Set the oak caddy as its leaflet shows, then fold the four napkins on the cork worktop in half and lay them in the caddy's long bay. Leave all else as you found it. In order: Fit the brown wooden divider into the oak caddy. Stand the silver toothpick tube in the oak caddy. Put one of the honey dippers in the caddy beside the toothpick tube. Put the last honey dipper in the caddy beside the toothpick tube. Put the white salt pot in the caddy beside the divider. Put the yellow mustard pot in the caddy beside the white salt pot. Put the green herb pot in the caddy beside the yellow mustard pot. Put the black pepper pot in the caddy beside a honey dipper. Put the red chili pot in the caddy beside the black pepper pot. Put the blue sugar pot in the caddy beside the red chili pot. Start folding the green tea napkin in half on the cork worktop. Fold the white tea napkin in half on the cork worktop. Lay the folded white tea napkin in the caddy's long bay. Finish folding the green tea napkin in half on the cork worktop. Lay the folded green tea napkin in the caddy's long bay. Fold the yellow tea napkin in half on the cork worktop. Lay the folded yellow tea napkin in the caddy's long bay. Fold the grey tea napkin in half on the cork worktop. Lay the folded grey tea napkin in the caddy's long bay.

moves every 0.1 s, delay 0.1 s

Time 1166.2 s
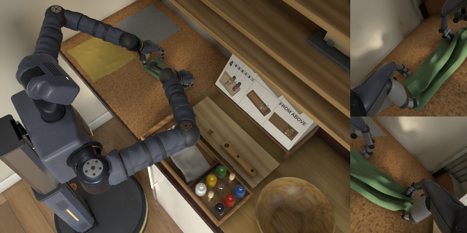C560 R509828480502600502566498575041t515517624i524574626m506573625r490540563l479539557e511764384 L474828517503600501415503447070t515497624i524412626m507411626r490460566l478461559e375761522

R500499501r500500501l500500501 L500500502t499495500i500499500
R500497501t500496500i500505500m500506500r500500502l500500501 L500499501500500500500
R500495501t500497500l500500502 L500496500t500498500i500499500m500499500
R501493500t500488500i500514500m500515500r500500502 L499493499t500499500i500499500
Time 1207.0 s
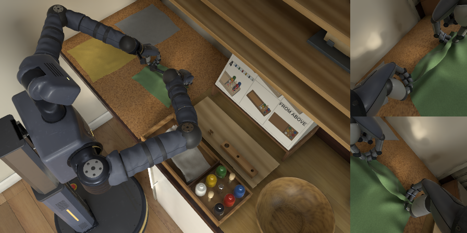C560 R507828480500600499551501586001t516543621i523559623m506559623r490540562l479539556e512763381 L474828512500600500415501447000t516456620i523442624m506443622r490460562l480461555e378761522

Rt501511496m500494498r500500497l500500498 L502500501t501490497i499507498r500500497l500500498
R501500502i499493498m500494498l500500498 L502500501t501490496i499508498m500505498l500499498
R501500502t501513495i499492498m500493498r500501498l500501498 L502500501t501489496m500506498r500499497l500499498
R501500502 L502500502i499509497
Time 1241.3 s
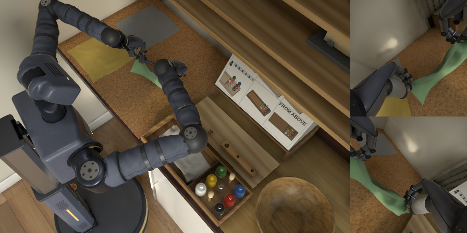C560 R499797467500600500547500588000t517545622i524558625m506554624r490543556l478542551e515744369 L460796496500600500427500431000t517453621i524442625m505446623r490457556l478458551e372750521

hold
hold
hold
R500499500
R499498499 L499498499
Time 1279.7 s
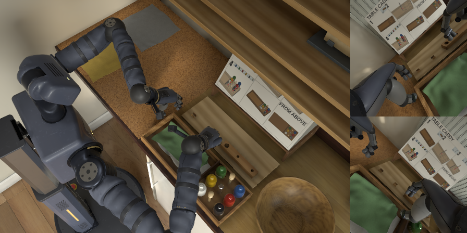C560 R530798390504600504563494578044t515518625i523576625m506576626r490540566l479539560e499755290 L495798430504600503416505446046t515484624i524423625m506422625r490460566l478461559e439747491

L483504539499497501500
L480505545499497501500t500503500i500497500m500497500
L479505548499497501500t500503500i500497500m500497500e460502533
L479505548500497501500t500503500
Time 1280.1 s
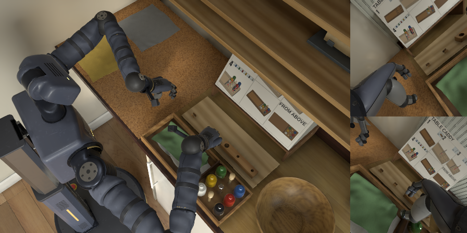C560 R530798390504600504563494578044t515518625i523576625m506576626r490540566l479539560e499755290 L488800447503600502418504443052t515487624i524419625m506419625r490460566l478461559e424749505

L479504547500497501500t500503500i500497500m500497500
L479505546500497501500t500503500
L478506545500497501500t500503500i500497500m500497500
L477508544500497501500e451506519
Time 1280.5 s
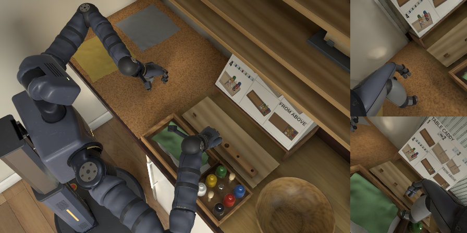C560 R530798390504600504563494578044t515518625i523576625m506576626r490540566l479539560e499755290 L480802465502600502420503440058t515490624i524417625m506416625r490460566l478461559e410751514

R500500500 L476510541t501503500i500497500m500497500e452505514
L474512538500498500500e451508511
L473513536500497500500t500502500i500498500m500498500e450510509
L473514535500497500500t500502500i500498500m500498500e453510504
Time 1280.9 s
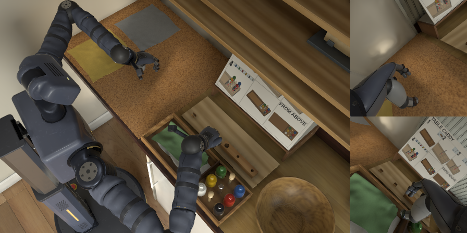C560 R530798390504600504563494578044t515518625i523576625m506576626r490540566l479539560e499755290 L469806483501600501422502437064t515493624i524413625m506413625r490460566l478461559e388754521

L473515535500497500500t500502500e451509502
L472515535500497500500t500502500i500498500m500498500
L472514535t500502500
L473515534500498500500t500502500i500498500m500498500
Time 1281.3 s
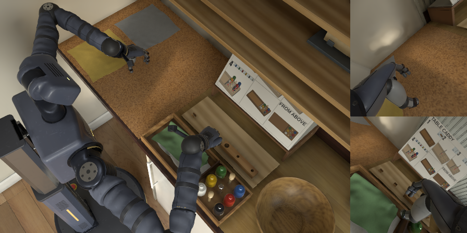C560 R530798390504600504563494578044t515518625i523576625m506576626r490540566l479539560e499755290 L456813500502600501425502433069t515495624i524411625m506411625r490460566l478461559e362759521

L476514530500498500500
L478514526500498501500
L481513521500498501500
L484512518
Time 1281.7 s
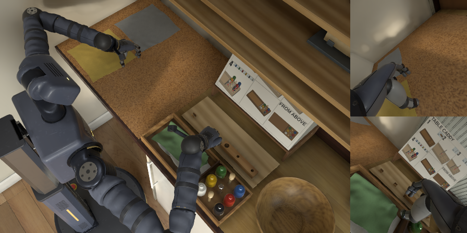C560 R530798390504600504563494578044t515518625i523576625m506576626r490540566l479539560e499755290 L447819511501600501427501432072t515496624i524410625m506410625r490460566l478461559e351761518

L486511515
L488510512500499500500
L492507508
L495504505
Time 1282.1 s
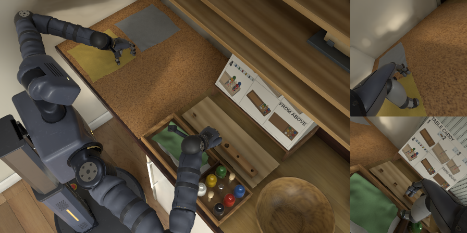C560 R530798390504600504563494578044t515518625i523576625m506576626r490540566l479539560e499755290 L440824518501600501428501430072t515497624i524410625m506410625r490460566l478461559e343762515

L497502503
hold
hold
hold
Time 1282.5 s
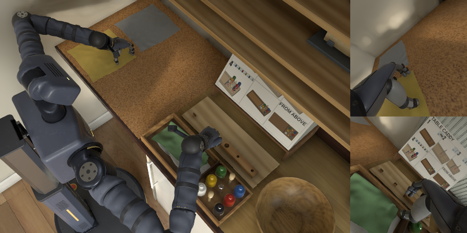C560 R530798390504600504563494578044t515518625i523576625m506576626r490540566l479539560e499755290 L439825520501600501428501430072t515497624i524410625m506410625r490460566l478461559e342762514

L500501500
L500502500
L500504500
L500506500
L500507500
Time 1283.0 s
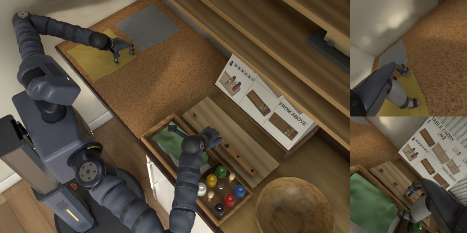C560 R530798390504600504563494578044t515518625i523576625m506576626r490540566l479539560e499755290 L439826520501600501428501430072t515497624i524410625m506410625r490460566l478461559e342762515

L500507500
L500506499
L501504498
L504503495500499500500
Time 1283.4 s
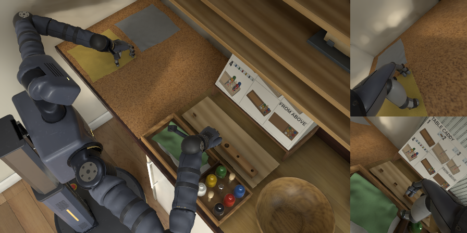C560 R530798390504600504563494578044t515518625i523576625m506576626r490540566l479539560e499755290 L439828519501600501428501430072t514497624i524410625m506410625r490460566l478461559e343763515

L507503493
L511502488500499500500
L514502484t505500501
L517502482500498499500t506500501e525500508
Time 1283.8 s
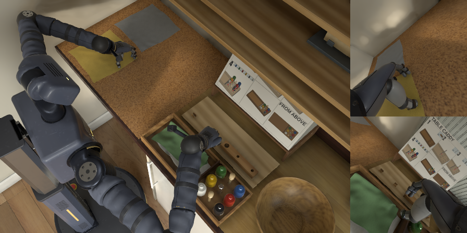C560 R530798390504600504563494578044t515518625i523576625m506576626r490540566l479539560e499755290 L443829515501600501429501429073t511497624i524410625m506410625r490460566l478461559e348763517

L519502481500497499500t507499501m501500501e527499509
L519502481500497500500t509499501e532500508
L519503481500497500500t510498500
L520503481m500499500
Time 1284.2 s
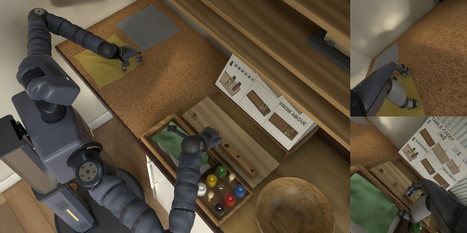C560 R530798390504600504563494578044t515518625i523576625m506576626r490540566l479539560e499755290 L451828508501600502432502427073t513498624i524410625m506410625r490460566l478461559e360763520

L521503481499498500500t508498500
L522503482499497500500
L522503483500497500500
L522503484500497499500
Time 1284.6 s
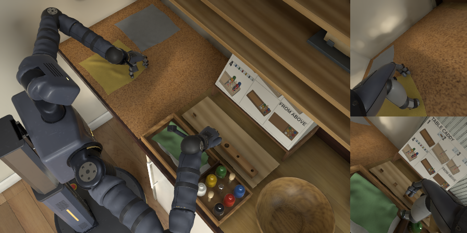C560 R530798390504600504563494578044t515518625i523576625m506576626r490540566l479539560e499755290 L459829501500600501435501424073t516497624i524410625m506409625r490460566l478461559e374764522

L523503484m501500501
L523503485500497500500t506498501e534501498
L523503484500497500500e535501496
L523503484500497500500e533502495
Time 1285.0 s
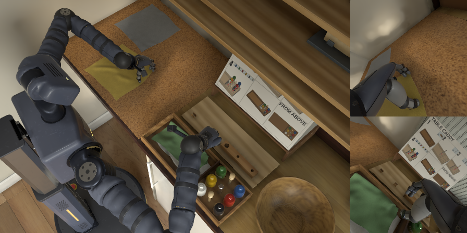C560 R530798390504600504563494578044t515518625i523576625m506576626r490540566l479539560e499755290 L468828495501600501438502422073t516497624i524410625m506410626r490460566l478461559e387765521

L523503485m502499500e531502494
L524503485499498500500t505497500
L524503486499498499500
L524503486500498499500
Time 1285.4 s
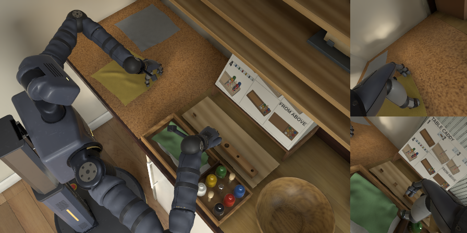C560 R530798390504600504563494578044t515518625i523576625m506576626r490540566l479539560e499755290 L478828490501600501440501420072t517496624i524410625m507409625r490460566l478461559e400766518

L524503487500498500500t503498500
L524503487500498500500
L525503487500498500500
L525503488500498500500t503499501m500499500
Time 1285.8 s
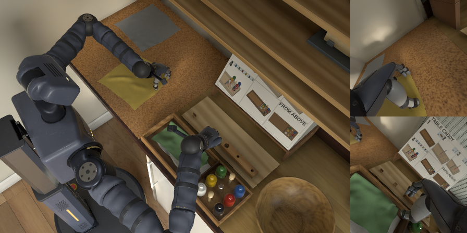C560 R530798390504600504563494578044t515518625i523576625m506576626r490540566l479539560e499755290 L488828485500600501442501418071t516496624i524410625m507409625r490460566l478461559e411767514

L524503488e524502487
L524503489500499499500e524500486
L524503490500499499500
L524503492t505500500i500502500m500501500
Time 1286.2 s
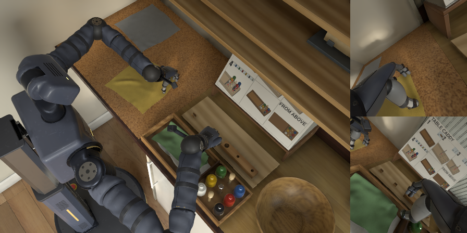C560 R530798390504600504563494578044t515518625i523576625m506576626r490540566l479539560e499755290 L497828480500600501444501417073t513498625i524410625m507409625r490460566l478461559e420767509

L524503493t503495500i500504500m500503500r500500499l501500499
L524503494t502490501i499506501m500505500r500500497l501500497
L523502494t502488501i499506501m500505500
L519501495t503492500i500504500r500500497
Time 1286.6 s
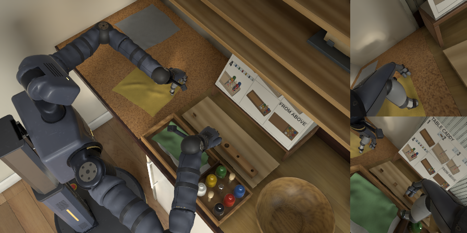C560 R530798390504600504563494578044t515518625i523576625m506576626r490540566l479539560e499755290 L507828478500600501444501417064t511494625i523415626m506414625r490460564l479461557e427768504

L515499497t504496500i500501500m500501500r500500497l501499498
L509496499i500501500m500501500l500499498
L504493499t502505500i500494500m500496501r500499503l500500503
L501493500t500507499i500493499m500494500
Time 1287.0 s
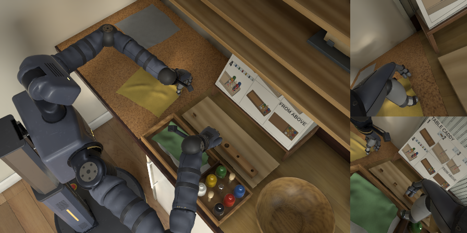C560 R530798390504600504563494578044t515518625i523576625m506576626r490540566l479539560e499755290 L511827477500600501444501417060t515491625i523416626m506415625r490460562l479460556e430768501

L500495500l500501504
L500497500500499500500t500503500i500497500r500500502
L500499500r500501501
hold
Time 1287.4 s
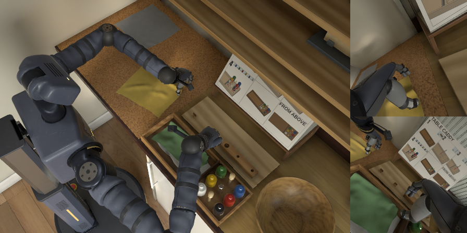C560 R530798390504600504563494578044t515518625i523576625m506576626r490540566l479539560e499755290 L511826477501600501444501417072t515497624i523410625m506410625r490459566l479461560e430767501

hold
R499499501t500498500i500501500m500501500 L497497501500501500500
R499499502t500496500i500503500m500503500 L494494502t500494500i500502500m500503500r500500499l500499499
R498498505t500495500i500504500m500505500 L490488504500502499500t500497500r500500501l500499500e489490510
R497498507499499501500t500497500m500503500 L486483505499504499500t500495500i500502500m500503500r500500499
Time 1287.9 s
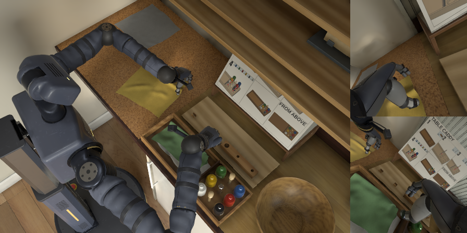C560 R530798390504600504563494578046t515516625i523577625m506577626r490540566l479539560e499755290 L510824477501600501444501417070t515496625i523410626m506410625r490460566l478461559e429766502

R495498513t500495500i500505500m500505500 L480480507499504499500t500488500i500507500m500507500r500500498l501500498
R492499519499498501500t500497500m500503500 L476481509499504499500t500499500i501500500m500501500r500500501l501500500
R489501527t500496500i500504500m500504500e516488522 L472485511500503500500t500494500i500504500m500504500r500499500l500500499
R487503534500498501500 L469489513500503500500t500505500i500500499m500499500r500500501l500500501
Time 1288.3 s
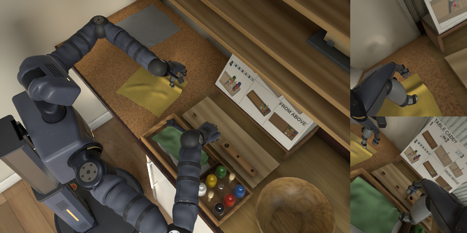C560 R528797396502600503561496579057t515511625i524583625m507583626r490540566l479539560e503753295 L502817480503600500439502421056t515486625i524415626m506416625r490460565l479461558e421762509

R486504540500497501500 L466492514i500501500
R485505542500497501500 L465494514499502500500
R485504543501498501500 L465494514499502500500e463495514
R484505542501498501500 L465494514499502500500e462494512
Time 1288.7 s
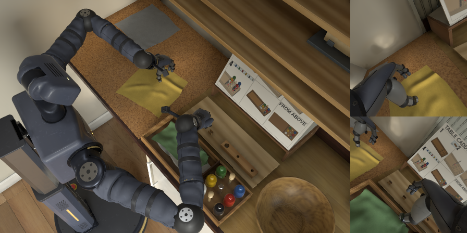C560 R521799414500600503558498581061t515509625i524585625m507585626r490540566l479539560e513748314 L486812486503600500436502423061t515491625i524415626m506415625r490460566l479461559e402759518

R484504542501498501500 L466494514499502500500
R484505542500498501500 L466495513
R484507541500498500500 L468497512500501500500
R484508540501498500500 L471498511
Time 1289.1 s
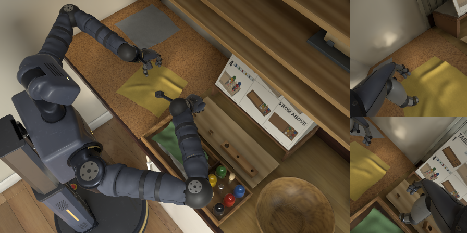C560 R515801430499600503556498583061t515509625i524585625m507585626r490540566l479539560e517746329 L473810491504600499435502424061t515491625i524415626m506415625r490460566l479461559e389759521

R484510538 L476500508500499500500
R483512537501499501500e501501542 L479503505499498500500
R482514536 L482505503499498500500
R482515535501499500500 L483506503500497500500
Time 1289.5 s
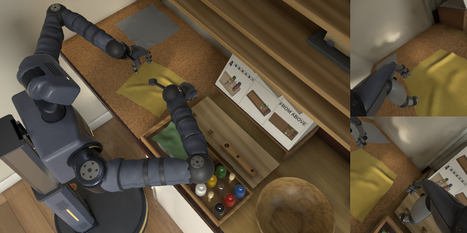C560 R507806449498600503554498584061t515509625i524585625m507585626r490540566l479539560e519747352 L461811495505600498436502423061t515491625i524415626m506415625r490460566l479461559e374760522

R484516532 L485508502500497500500
R486518527 L488511501500497501500
R489519520500500500500 L492514500500497501500
R492521514 L495516498500497500500e500503500
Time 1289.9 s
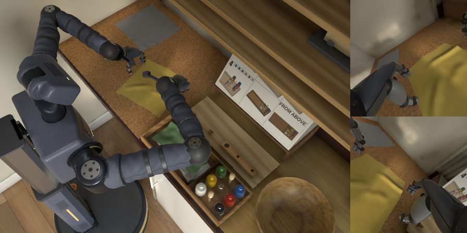C560 R501812461498600504553498585061t515509625i524585625m507585626r490540566l479539560e518750363 L456814496505600499439502421061t515491625i524415626m506415625r490460566l479461559e370761522

R495520510 L497516498500498500500
R496517507 L499515497500498500500
R498512504 L499512498
R498507502 L500507499500499500500
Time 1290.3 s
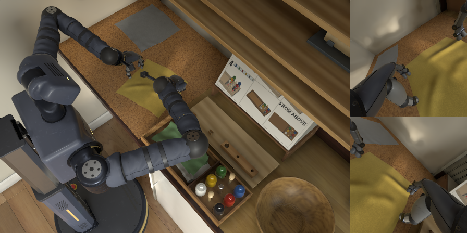C560 R498821466497600503553498585061t515509625i524585625m507585626r490540566l479539560e516756370 L454821495504600499442501419061t515491625i524415626m506415625r490460566l479461559e371764522

R499503501
hold
hold
R500502499 L500501499
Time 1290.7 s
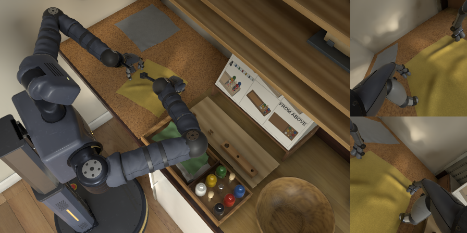C560 R497822467498600504553498585061t515509625i524585625m507585626r490540566l479539560e516757371 L454823495504600499442501418061t515491625i524415626m506415625r490460566l479461559e372764522

R500503499 L500503500
R500506499 L500506500
R500508500 L500508500
R499509500500501500500 L500509500
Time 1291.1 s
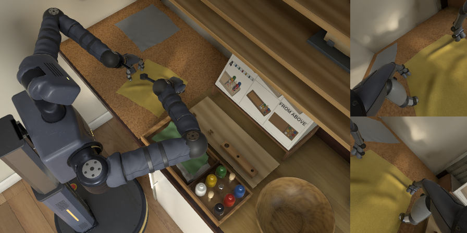C560 R497824466497600504553498585061t515509625i524585625m507585626r490540566l479539560e516757371 L454824495504600499442501418061t515491625i524415626m506415625r490460566l479461559e372765522

R499508500 L500509500
R499507499 L500507500
R500506500 L500505500
R500504500 L500504500
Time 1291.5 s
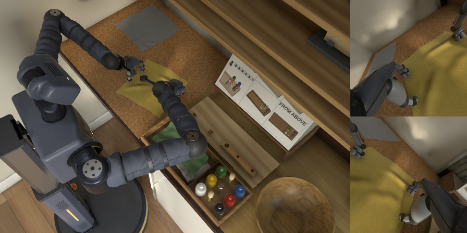C560 R497828466498600504554498584061t515509625i524585625m507585626r490540566l479539560e516760371 L454828495504600499442501418061t515491625i524415626m506415625r490460566l479461559e372766522

R500502500 L500503500
R500502500
R500502500 L500503500
hold
Rt500501500 Lt500498500i500503500m500502500
R499502499t501508500i500496500m500496499r500500499l500500499 L499503499t501491500i500504500m500504500r500500499
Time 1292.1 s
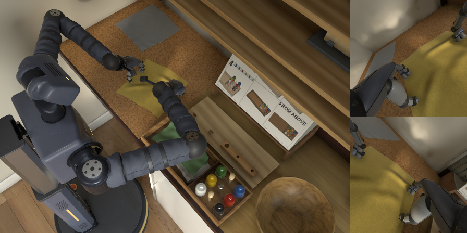C560 R497828466498600504554498584061t515509624i524585625m506585626r490540566l479539560e516760371 L454828495504600498442501418061t515491625i524415626m506415625r490460566l479461559e372767522

R499502498t501516499i500492500m500492499r500500497l500500497 L498503498t501482498i499508499m500509498r500500497l500500497
R499502498t502524497i499488499m500488498 L498503498t502474496i499512499m500513498
R500502499t502526496i499488499m500488498r500500497l501500497 L499503499t502474495i499512498m500512497r500500497l501500497
R500502499t500494500i500501500m500501501r500500502l500500502 L500502500t500506501i501498501m500497502r500500502l500500502
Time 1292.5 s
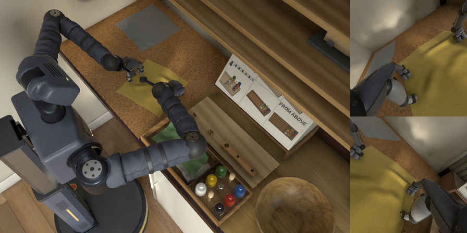C560 R496829465498600504554498584034t516526623i523575625m506575624r490540563l479539557e516760371 L453829494504600498442501418033t516474623i523426625m506427623r490460563l479460557e372767522

Rt499485502i501503501m500503502r500500502l500500502 L499501499t499514503i501497501m500495502r500500502l500500502
R498500497i501505501 L497501497i501495501
R498501496t499494501i501501500m500501501r500500502l500500501 L497502496t499508501i501500500m500501501r500500502l500500501
R498502497t500504500i500497500m500498500r500500501 L497502497501500500500t499508501i500502500l500500501
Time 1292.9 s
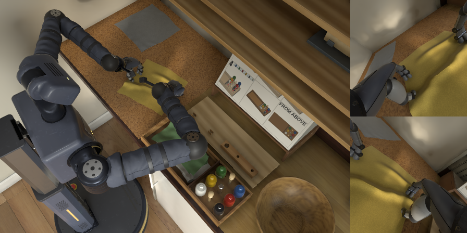C560 R496828465498600504554498584040t515521624i524576626m506576625r490540565l479539559e517760370 L453828494505600499442502418036t516475624i524424626m506424625r490460565l479461558e372767522

R498502497t500511498i499494499m500494498r500501498l500500498 L498502497t499505501i500504500m500504500
R498502497500500500500t501518496i499491498m499490497r500500497 L497503496t500498500m500502499
R499502497t502523494i499489498m499488497r500500497l501500497 L497503496t501488498i499506499m500506498r500500498l501500498
R499501498t502518495i499491498r500500497l501501498 L497502497t502481495i499510498m500509497r500500497
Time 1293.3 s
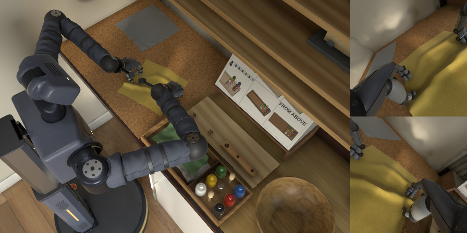C560 R495829464498600504554498584027t515529623i523570624m506571624r490541564l478539557e517760370 L453828493505600500442503418032t515474623i524427625m506427625r490460566l478461559e373767522

R499500498t501511497i500493499m500493499r500500497l501501498 L498502498t502480494i499510497m500510497r500500497l501500497
R499500498i500495499m500495499r500500497l500500498 L499501498t501485495i499509498m500508498r500500497
R499500498501500500500t500503500i500496500m500495500r500500497l500500498 L498500497t500496499i500505499m500504500r500500497l501500498
R498500497i500496500l500500498 L498500497501500499500t498518507i501495503m500497504r500500503l500500503
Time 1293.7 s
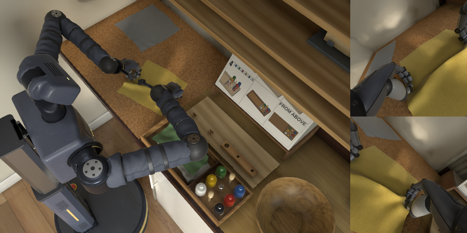C560 R495829463498600504554498584000t517546618i523561623m506562622r490540560l479540554e517761369 L452829492505600500442502418000t517452617i523439623m506438622r490460562l479461556e373768522

R498500497t500504499i500496499m500495499r500501498l500501498 L498500498t498514506i501494502m500496503
R498500498t500503500i500496499m500495499l500501498 L499500498t499502502i500499501m500501501r499499501l500500501
R499501498500500499500t500505499i499495499m500494498r499501498 L499502498t499505502i500503501m500502501r500499501l500500501
R499501498t500507498i499494499m500493498r499501499l500501499 L498502498i500503501
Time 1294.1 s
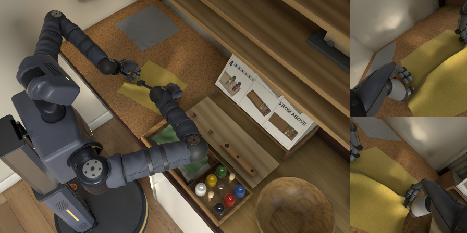C560 R494829462498600505554497584000t517545620i523560623m506561623r491541558l478541552e517761368 L451829491506600501442504418010t515462623i523436625m506437624r490460564l479461558e373768522

R499501497t500509497i499493498m500492497 L498502497500500500500t500503502i500503501m500503501
R498501497501500500500t500510496i499492497r500502499 L497502496501500500500t500499500i500502499m500501499
R498501497t500511496i499491497m500491497 L497503496t501490497i499506498m500507498r500500498l500500499
R498501497501500500500 L497503496t502482492i499510496m499511495r500500497l500500497
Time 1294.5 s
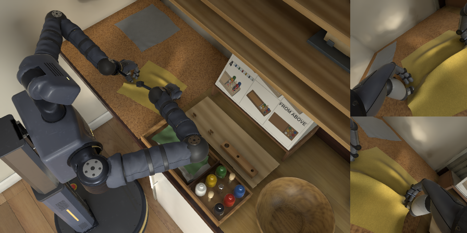C560 R494829461499600506554495584000t517546620i523560624m506560624r490542556l478542551e517761368 L451828490507600502443505418009t515462624i523439626m506437625r491459566l479461559e373768522

R498501497 L498502497501500499500t502482492i499510496m499511495e501498501
R498502497500500500500t500511495i499490497m499490496 L498501498t501488495i499507498m499507497r499500497l501499497
R498502498501500500500 L499500498m500504499r499500497l501499498
Rt500512495i499489497 Ll501499498
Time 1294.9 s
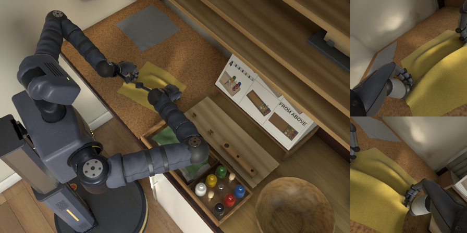C560 R493829460500600507554494584000t518546621i523560625m507560624r490543556l478542551e518761366 L450829489508600503443507418000t516451620i523444624m505446622r490460562l479460555e374768522

R499502499500500500500m499490496 Lt499508504i501501501m501499503r500500505l500501505
Ri498489496 Lt499507505m501500503
Rt500513494m499489496 Li501502501m501501502l500501504
Ri498489496 Lt499501502i500504500m500503501
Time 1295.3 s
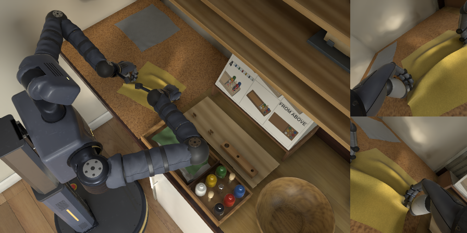C560 R493829460500600508554493584000t518546621i524559625m506560625r490543556l478542551e518762366 L450829489508600503443507418000t516455623i524444625m506446624r490460565l479461559e373768522

Lt499499501i499505500m500504500
Li499506500m500505500
Rt500514494 Lt499498500i499507499m500505500
Li500507498m500506500
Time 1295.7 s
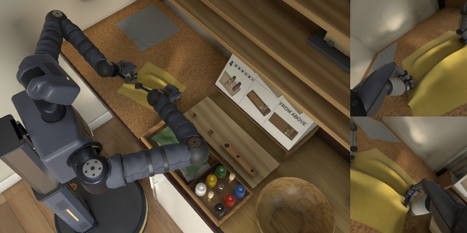C560 R493828460500600508554493584000t518545621i524559625m506559625r490543556l478542551e518762366 L450828489508600503443507418000t515455625i524446627m507448626r490460566l479461560e373768522

Lt500491497i498508497m499505497r500500499l500500499
Ri498488496m500489495 Lt501481492i496511495m499509494r500500497l500500497
Lt502474488i495513494m498512492l501500497
L500503499500500500500r500500497
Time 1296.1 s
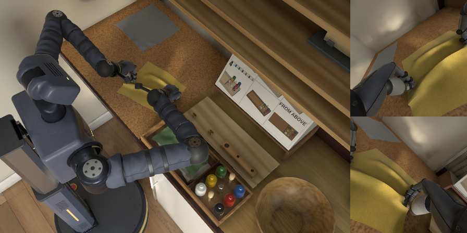C560 R493828460500600508554493584000t518546621i524560625m506559625r490543556l478542551e518762366 L450828489508600503443507418000t515454625i524449626m506450625r490460565l478461558e374768522

Lm498511494r500500497l501499497
hold
Rt499515493 Lr500500497
Lt503479490m502506496r500499497l500500498
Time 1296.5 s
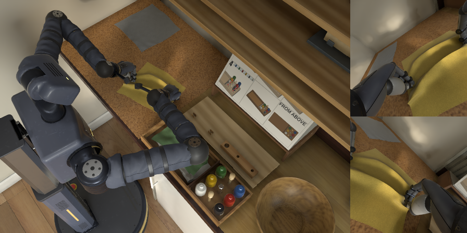C560 R493828460500600508554493584000t518545621i524559625m507558625r490543556l478542551e518762366 L450829489508600503443507418000t514451623i524449626m503455623r490460561l479460554e374768522

L500502500l500500498
Lr500499497l500499498
R500502499 Lm500507496
Rt499510496i498490497m499491497r500499502l501499501 L501501500t501486494i497510496m500504498r500500501l500500501
